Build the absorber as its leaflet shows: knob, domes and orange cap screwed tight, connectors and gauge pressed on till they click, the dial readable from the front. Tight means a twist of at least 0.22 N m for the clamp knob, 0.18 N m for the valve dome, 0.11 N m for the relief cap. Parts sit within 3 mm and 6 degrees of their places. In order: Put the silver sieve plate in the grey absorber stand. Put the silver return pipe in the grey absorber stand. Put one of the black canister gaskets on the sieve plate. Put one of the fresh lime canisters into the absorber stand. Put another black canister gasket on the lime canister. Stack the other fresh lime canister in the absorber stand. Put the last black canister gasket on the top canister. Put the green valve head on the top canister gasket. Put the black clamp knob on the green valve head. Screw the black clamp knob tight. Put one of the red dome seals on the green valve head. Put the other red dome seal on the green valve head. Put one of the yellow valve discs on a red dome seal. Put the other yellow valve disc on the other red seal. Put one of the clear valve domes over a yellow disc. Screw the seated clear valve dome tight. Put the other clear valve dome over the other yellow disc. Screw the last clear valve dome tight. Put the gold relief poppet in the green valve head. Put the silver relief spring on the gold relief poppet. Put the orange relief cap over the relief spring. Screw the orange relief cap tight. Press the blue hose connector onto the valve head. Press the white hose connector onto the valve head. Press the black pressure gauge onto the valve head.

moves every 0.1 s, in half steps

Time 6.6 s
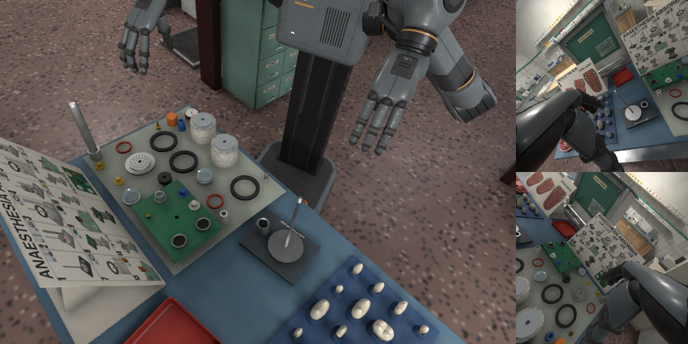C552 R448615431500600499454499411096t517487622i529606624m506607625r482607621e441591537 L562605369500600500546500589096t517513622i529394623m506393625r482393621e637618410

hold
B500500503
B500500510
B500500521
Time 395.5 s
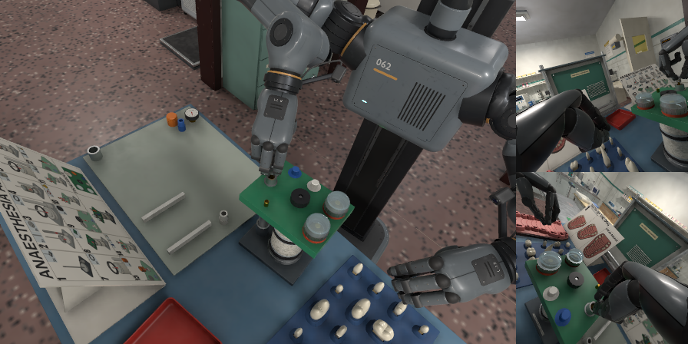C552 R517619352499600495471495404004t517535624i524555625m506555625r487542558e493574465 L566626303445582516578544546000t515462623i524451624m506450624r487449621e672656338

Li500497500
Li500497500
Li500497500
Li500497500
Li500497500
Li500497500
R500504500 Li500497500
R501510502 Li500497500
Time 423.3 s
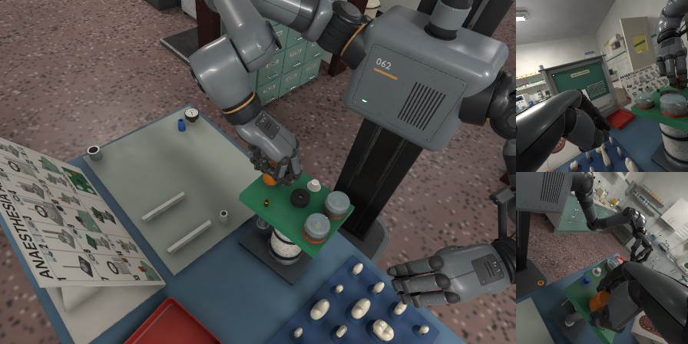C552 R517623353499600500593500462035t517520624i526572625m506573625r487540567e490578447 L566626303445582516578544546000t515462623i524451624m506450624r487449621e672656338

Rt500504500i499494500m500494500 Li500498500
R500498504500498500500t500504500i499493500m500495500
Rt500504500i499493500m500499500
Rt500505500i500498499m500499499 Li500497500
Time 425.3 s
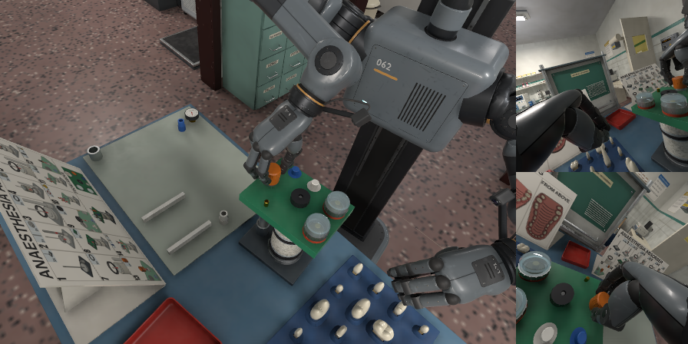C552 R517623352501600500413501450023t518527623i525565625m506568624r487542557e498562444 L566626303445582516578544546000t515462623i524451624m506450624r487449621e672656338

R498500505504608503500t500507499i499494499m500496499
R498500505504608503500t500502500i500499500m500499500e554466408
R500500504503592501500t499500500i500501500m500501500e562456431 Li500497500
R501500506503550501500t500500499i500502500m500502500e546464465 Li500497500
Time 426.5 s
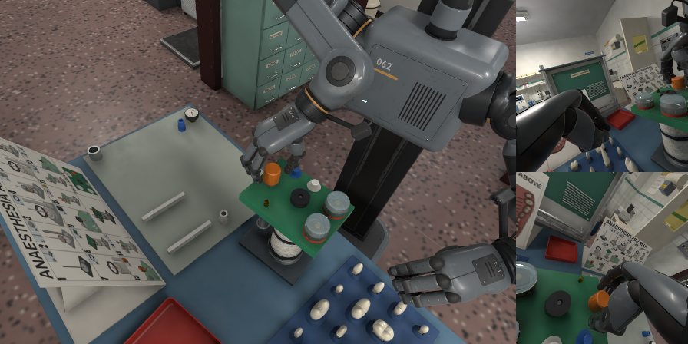C552 R517623352500600500407500463045t517516623i526577625m506577625r487540565e502555443 L566625303445582516578544546000t515462623i524451624m506450624r487449621e672656338

R501500502499392498500 Li500497500
R503498501499392498500 Li500497500
R501498502497396499500e489534576 Li500497500
R498498501497402499500 Li500497500
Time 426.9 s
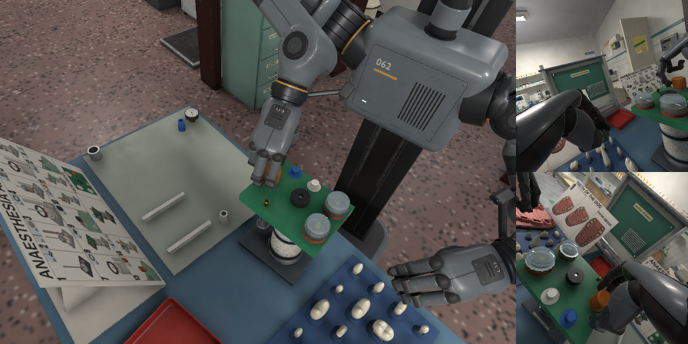C552 R517623353500600501461501408044t517517623i526577625m506577625r487541566e497564461 L566626303445582516578544546000t515462623i524451624m506450624r487449621e672656338

R497498499497406499500 Li500497500
R497498499497410499500 Li500498500
R497498499499414498500
R497498499499412498500e477536471 Li500497500
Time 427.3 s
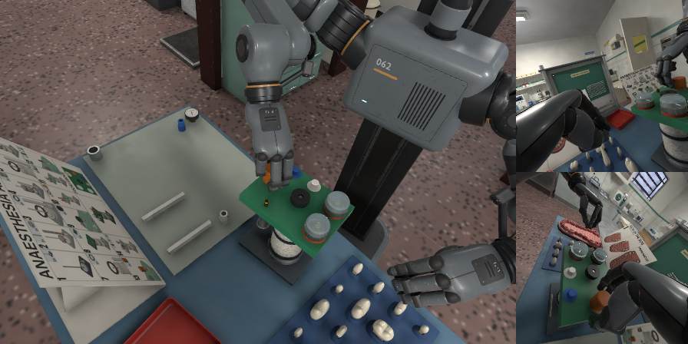C552 R517623353499600501520501402044t517517623i526577625m506577625r487541566e496568464 L566626303445582516578544546000t515462623i524451624m506450624r487449621e672656338

R497498499499404498500 Li500497500
R497500499499398498500t500504500i500495500m500495500 Li500497500
R499498498499394498500t500505500 Li500497500
R501498497501410497500i499494500m500495500 Li500497500
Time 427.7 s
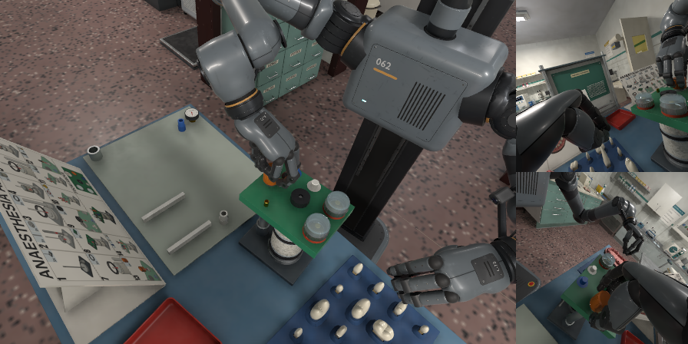C552 R516623353499600500586501449038t517519623i526573625m506574625r487541566e491576451 L566626303445582516578544546000t515462623i524451624m506450624r487449621e672656338

R502498499501450497500t500504500i499494500m500495500 Li500497500
Rt500503500i499494500m500495500 Li500497500
Rt500503500i499494500m500495500 Li500497500
Rt500504500i499494500m500499500 Li500497500
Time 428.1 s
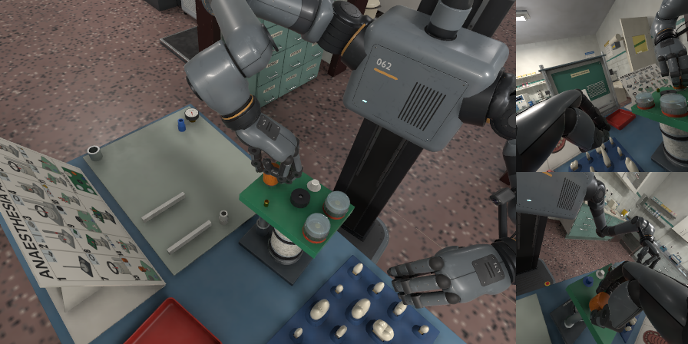C552 R517623353500600500595500469028t517523623i525567625m506569625r487541566e491578445 L566626303445582516578544546000t515462623i524451624m506450624r487449621e672656338

Rt500504500i500498499 Li500497500
Rt500504500i500499499m500500499 Li500497500
R498502501500506500500t500502500i500496499m500497499 Li500497500
R498500501501540502500t500506499i499492499m500495499r500500499 Li500498500
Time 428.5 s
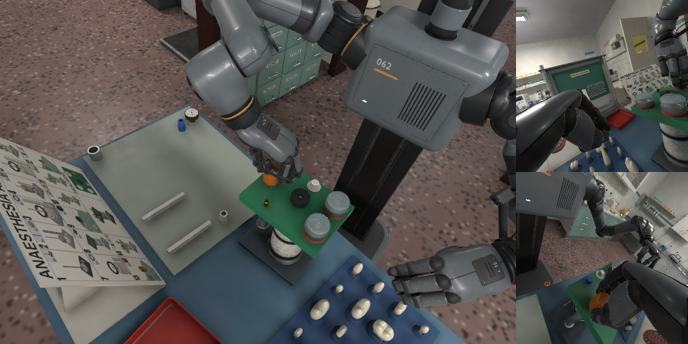C552 R517623353500600500595500467026t517526624i525566625m506570625r487541566e491578445 L566626303445582516578544546000t515462623i524451624m506450624r487449621e672656338

R500500500501582502500t501510497i499490498m500492498r500500497e508476569
R498500501498602501500t501512497
R498500501498604501500r500500497e517472574 Li500497500
R498500501500598500500i499491497r500500497 Li500497500
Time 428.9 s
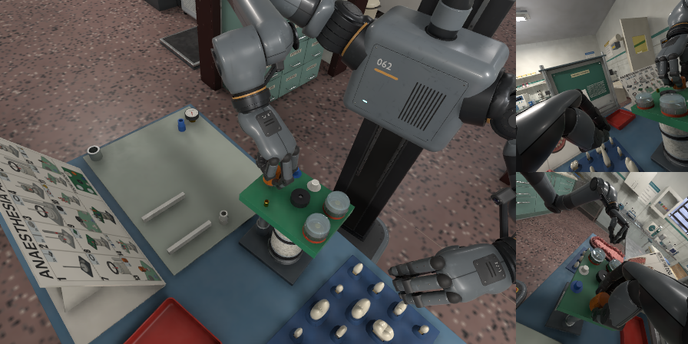C552 R517623353499600501561501421023t517527623i525565625m506569625r487541564e493572460 L567626303445582516577544546000t515462623i524451624m506450624r487449621e672656338

R498500501497590499500i499490497e517478541 Li500497500
R498500501498588501500r500500497 Li500497500
R499500503500588500500 Li500497500
R497500504500590500500r500500497 Li500497500
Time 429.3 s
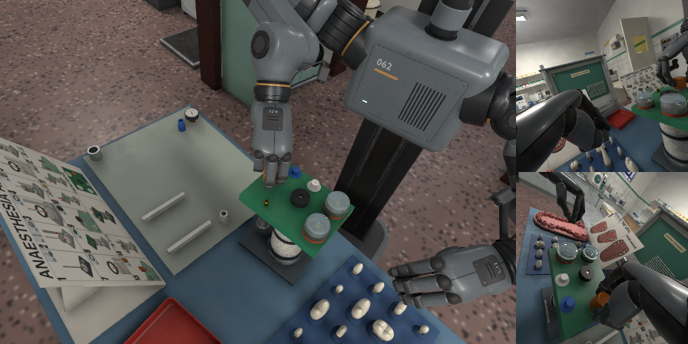C552 R518623352500600501488501401023t517527623i525565625m506568625r487541560e495569464 L566626303445582516577544546000t515462623i524451624m506450624r487449621e672656338

R497500504501596502500 Li500497500
R499500503501604502500e506470433 Li500497500
R497500504499608503500r500501498 Li500497500
R497500504501610502500e523462403 Li500497500
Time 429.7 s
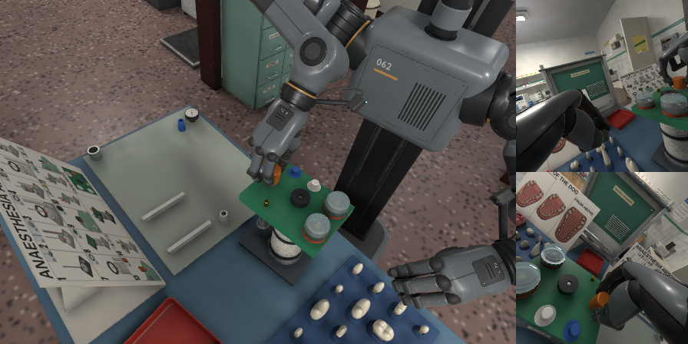C552 R517623352501600500424500435023t517527623i525565625m506568625r487541558e496563451 L566626303445582516578544546000t515462623i524451624m506450624r487449621e672656338

R497500504501610502500e536456399 Li500497500
R498500505503608501500t500509498i499492498m500495498r500501500 Li500497500
R498500505504608503500t500504499i500497499m500498499e544474406 Li500497500
R498500505504604503500t499500500i500501500m500501500r500500501e556466418 Li500497500
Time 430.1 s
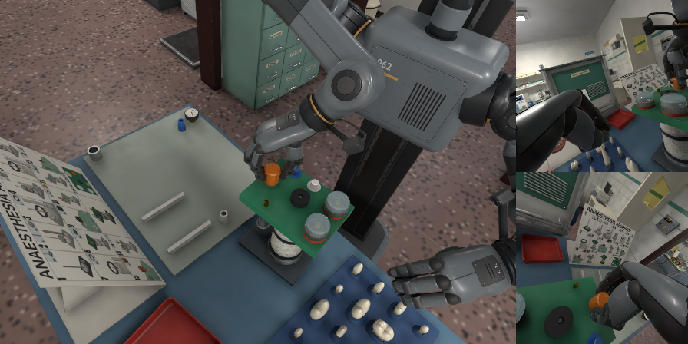C552 R517623352501600499400501501024t518526624i525565625m506568624r487542557e504556431 L566626303445582516578544546000t515462623i524451624m506450624r487449621e672656338

R501500506503564501500t500499500i500502500m500502500e548466453 Li500497500
R501500506501522502500t500499500i500503500m500503500r500499500 Li500498500
R500500504500504500500t500498500i500502500m500503500e514486498
R499500503500498500500t500496500i501506500m500505500r500499501e513486500
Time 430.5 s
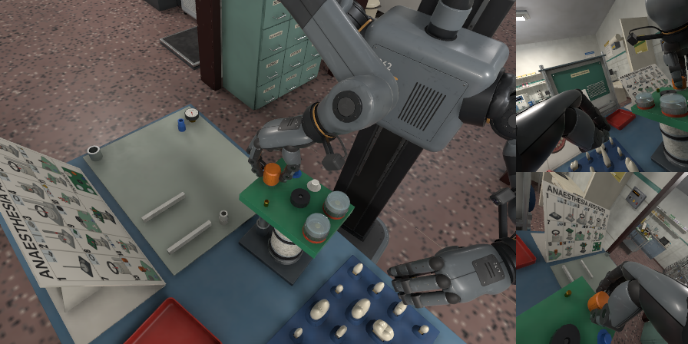C552 R517623352500600500408500540030t518523624i525568625m506570624r487541557e511551425 L566626303445582516578544546000t515462623i524451624m506450624r487449621e672656338

R500500500500462500500t499491499i501511499m500507500r500499505e495492527 Li500497500
R502500499500418500500t499491499i501508499m500505500 Li500497500
R502500504500398500500t499496500i500504500r500499506 Li500497500
R501500506499394498500r500500505 Li500497500
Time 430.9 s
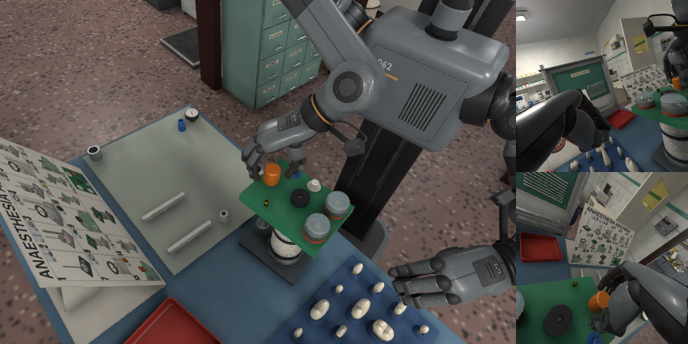C552 R517623352500600501400500492046t517515623i526577624m506577624r487540562e507552435 L566626303445582516577544546000t515462623i524451624m506450624r487449621e672656338

R502498504499392498500r500500504 Li500497500
R503498501497390499500 Li500497500
R502498499497392499500t500501500 Li500497500
R501500502499394498500r500500501e485538580 Li500497500
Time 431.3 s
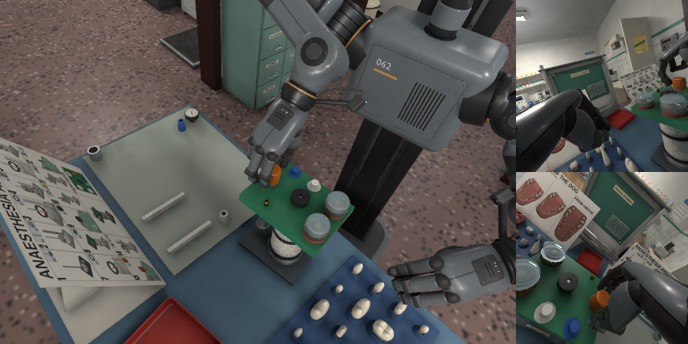C552 R517623353500600501438501421044t517516624i526577625m506577624r487540566e498561456 L566626303445582516578544546000t515462623i524451624m506450624r487449621e672656338

R499500503499400498500 Li500497500
R498498501497408499500 Li500497500
R497498499497410499500 Li500497500
R497498499499414498500 Li500497500
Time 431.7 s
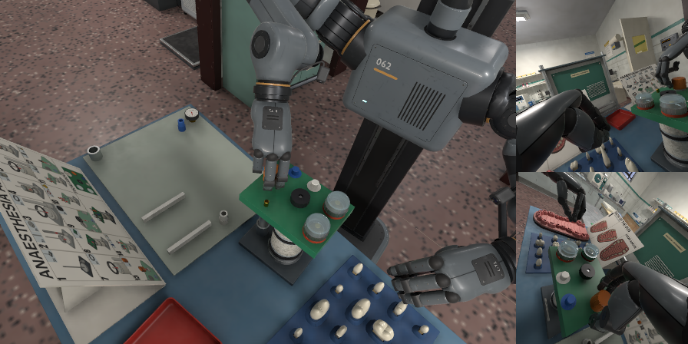C552 R517623353499600501505501400044t517517624i526577625m506577624r487540567e497566465 L566626303445582516578544546000t515462623i524451624m506450624r487449621e672656338

R497498499499414498500e483528477 Li500497500
R497498499499408498500e474544459 Li500497500
R497500499501402497500t500502500i500497500m500498500 Li500497500
R499500498501396497500t500505500i499494500m500495500 Li500498500
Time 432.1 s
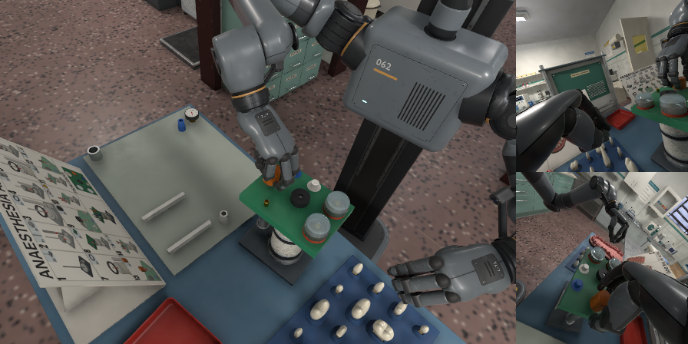C552 R517623353499600500567501426043t517517624i526576625m506576624r487540567e492573457 L566626303445582516578544546000t515462623i524451624m506450624r487449621e672656338

R501498497501398497500
R502498499501432497500t500505500i499494500m500495500
R502498499501474497500t500504500i499494500m500495500 Li500497500
Rt500504500i499494500m500495500 Li500497500
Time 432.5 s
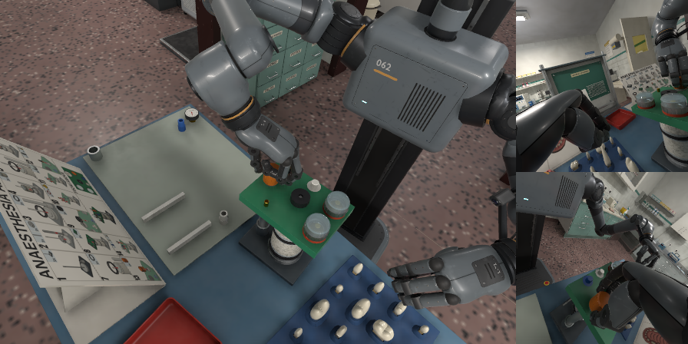C552 R517623353500600500595500467031t517522624i526569625m506570625r487540567e491578445 L566626303445582516578544546000t515462623i524451624m506450624r487449621e672656338

Rt500504500i499494500m500495500 Li500497500
R498500501500500500500t500504500i500498500m500500499 Li500497500
R498500501500504500500t500505500e502492504 Li500497500
R498500501500540500500t500503499i500496499m500497499e504482536 Li500497500
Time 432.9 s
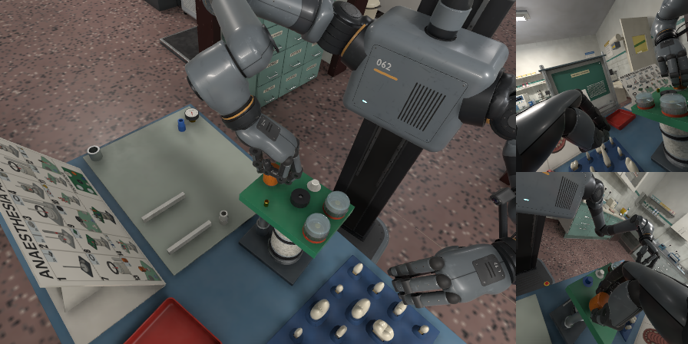C552 R517623353500600500594500467026t517526624i525567625m506570624r487540567e491577445 L566626303445582516577544546000t515462623i524451624m506450624r487449621e672656338

R501500502501582502500t500506498i499492498m500494499r500500498 Li500497500
R501500502501600502500t501510497i499490497m500492498r500500497 Li500497500
R498500501498604501500t501512497i499490497m500492498e519472573 Li500497500
R498500501498596501500r500500497 Li500497500
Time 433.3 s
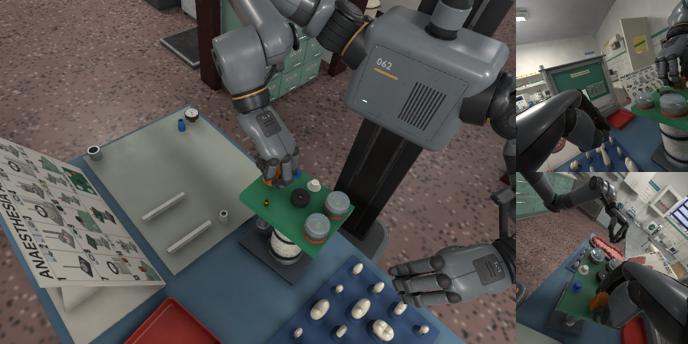C552 R517623353499600501560501420024t516527623i525566625m506568624r487540565e493572460 L567626303445582516577544546000t515462623i524451624m506450624r487449621e672656338

R499500503498590501500r500500497 Li500497500
R499500503500586500500 Li500497500
R499500503500588500500r500500497e507484501 Li500497500
R499500503498590501500 Li500497500
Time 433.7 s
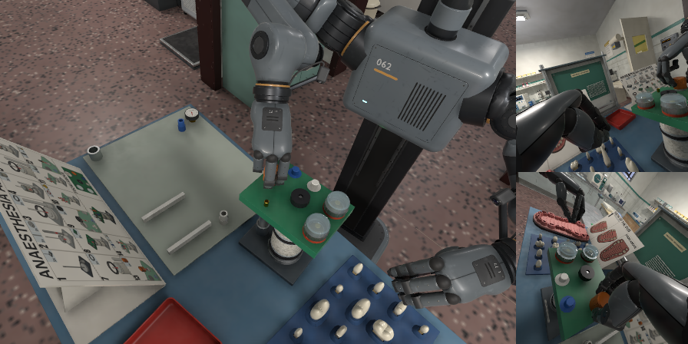C552 R517623352500600501497501400023t516527623i525566625m506568625r487540562e496568464 L566626303445582516577544546000t515462623i524451624m506450624r487449621e672656338

R499500503499596503500 Li500497500
R499500503501604502500t502511498r500501497e506470433 Li500498500
R497500504501608502500
R497500504501608502500e524460405
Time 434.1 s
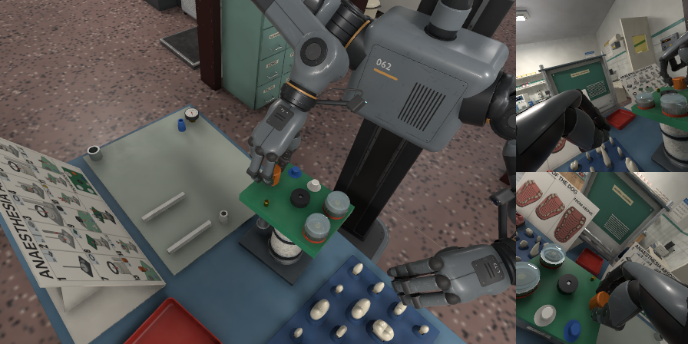C552 R517623352501600500430500429023t517527623i525566625m506568625r487541558e497563451 L566626303445582516578544546000t515462623i524451624m506450624r487449621e672656338

R497500504503608501500 Li500497500
R497502504503608501500t501509498i499492498m500494498r500501499e545460399 Li500497500
R497502504504608503500t500504499i500497499m500498499r500501500 Li500497500
R498500505504602503500t499500500i500501500m500501500r500500501e555470419 Li500497500
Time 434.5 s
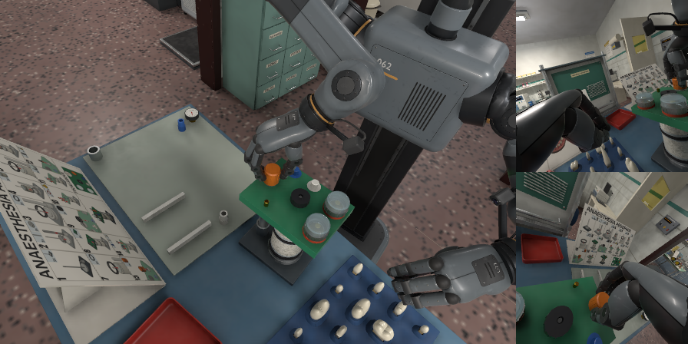C552 R517623352501600499401501512024t518526624i525565625m506567624r487542557e505555431 L566626303445582516578544546000t515462623i524451624m506450624r487449621e672656338

R500500504503564501500t499500500i500502500m500502500r500499501e544474453 Li500497500
R500500504501522502500t499499500i500503500m500503500 Li500497500
Rt500498500i500503500m500503500 Li500497500
R499500503500496500500t500495500i501506500m500505500r500500501 Li500497500
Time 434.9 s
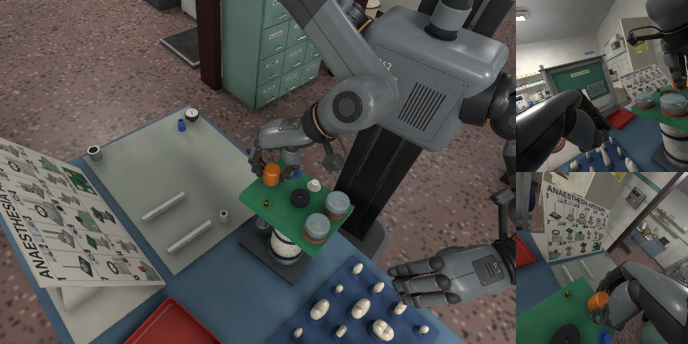C552 R517623352500600500408500540030t517523624i525569625m506570624r487541558e511552425 L566626303445582516578544546000t515462623i524451624m506450624r487449621e672656338

R500500500500462500500t500491499i501509500m500507500r500499504 Li500497500
R502500499500420500500i501507500r500499506 Li500497500
R503500501499398498500t500496500r500499506 Li500497500
R502500504499394498500r500500505 Li500497500
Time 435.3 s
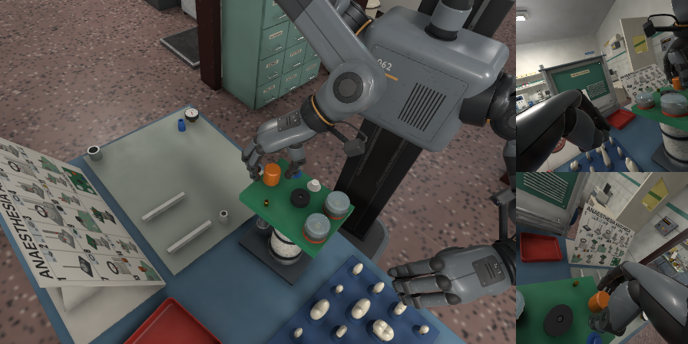C552 R517623352500600501400500501044t517516623i526577625m506576624r487540562e505554435 L566626303445582516578544546000t515462623i524451624m506450624r487449621e672656338

R500500504499394498500 Li500497500
R501500502497392499500t500501500 Li500497500
R503498501497392499500r500500501e477540597 Li500497500
R501498502499394498500 Li500497500
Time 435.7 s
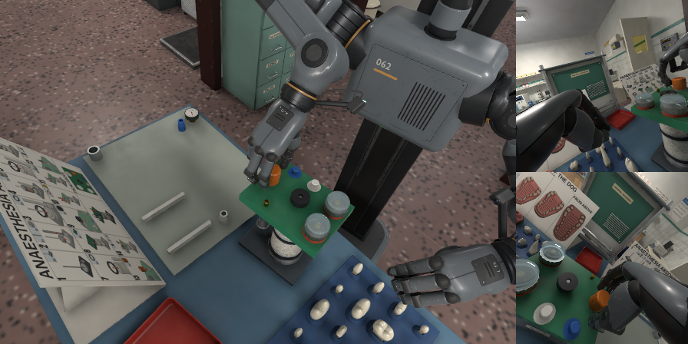C552 R517623353500600501437501422044t517516624i526577625m506577624r487540566e497562456 L566626303445582516578544546000t515462623i524451624m506450624r487449621e672656338

R499498503499400498500 Li500498500
R498498501497408499500
R497498499497412499500
R497498499499414498500 Li500497500
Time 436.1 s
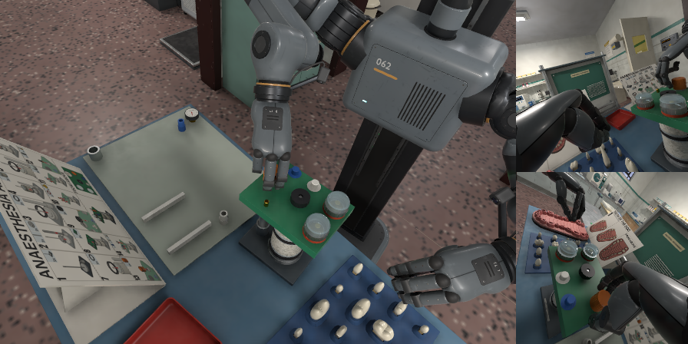C552 R517623353499600501504501400044t517516624i526577625m506577624r487540567e496568465 L566626303445582516578544546000t515462623i524451624m506450624r487449621e672656338

R497498499499414498500e484524481 Li500497500
R499500498499408498500e476540463 Li500497500
R497500499501402497500t499502500i500497500m500498500 Li500497500
R497500499501398497500t499505500i499494500m500495500 Li500497500
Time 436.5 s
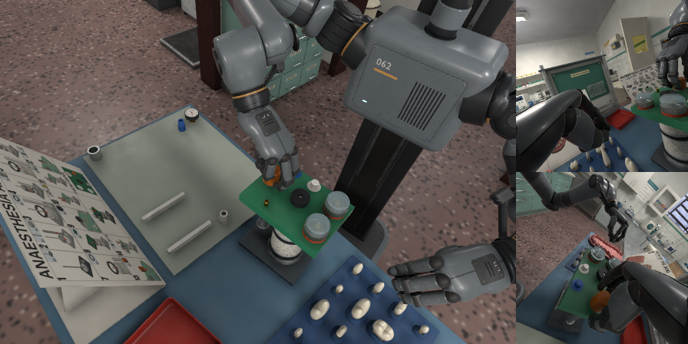C552 R517623353499600500566501425044t517517624i526577625m506577624r487540567e492574458 L566626303445582516578544546000t515462623i524451624m506450624r487449621e672656338

R501498497501398497500 Li500497500
R503498496501432497500t500504500i499494500m500495500 Li500497500
R502498499501474497500t500504500i499494500m500495500 Li500497500
Rt500504500i499494500m500495500 Li500497500
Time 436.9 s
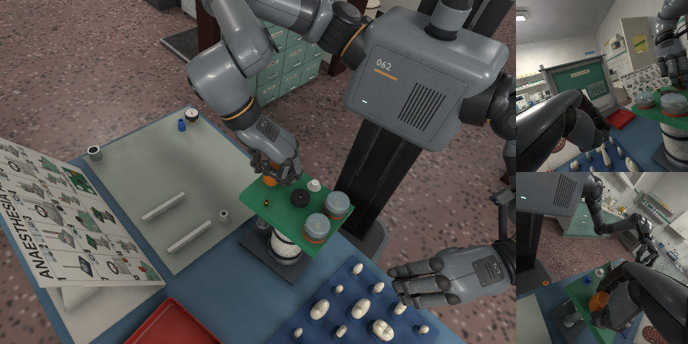C552 R517623353500600500594500466032t517522624i526569625m506570624r487540567e490578446 L566626303445582516578544546000t515462623i524451624m506450624r487449621e672656338

Rt500504500i499493500m500495500 Li500497500
Rt500504500i500498500m500500499 Li500497500
R499500498500506500500t500504500i500499499m500500499 Li500497500
R498500501500540500500t500501500i500496499m500498500e504484536 Li500497500
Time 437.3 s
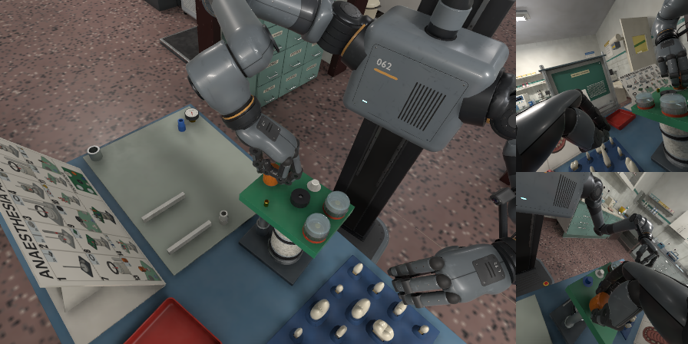C552 R517623353500600500594500466026t517525624i525566626m506569625r487540567e490578446 L566626303445582516577544546000t515462623i524451624m506450624r487449621e672656338

R498500501501580502500t500505499i499493499m500495500r500500499 Li500497500
R501500502501600502500t501509498i499490498m500493499r500500497 Li500497500
R501500502498600501500t501512497i499488497m500492497 Li500498500
R498500501497594499500t502512497r500500497
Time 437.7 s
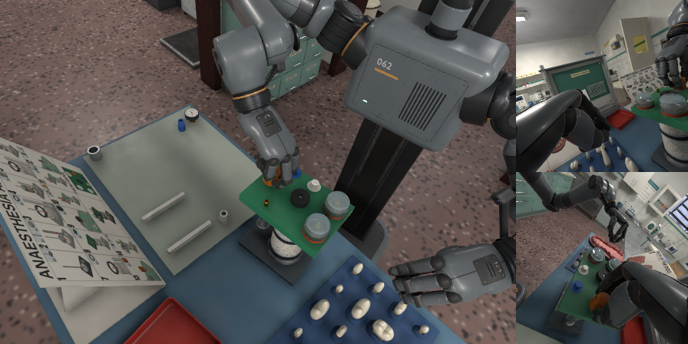C552 R517623353499600501559501420024t516527624i525566626m506568625r487540565e493574460 L567625303445582516577544546000t515462623i524451624m506450624r487449621e672656338

R498500501499590498500i499490497r500500497e515480537
R499500503500590500500r500500497 Li500497500
R499500503501592502500r500500497 Li500497500
R499500503499594503500r500500497 Li500497500
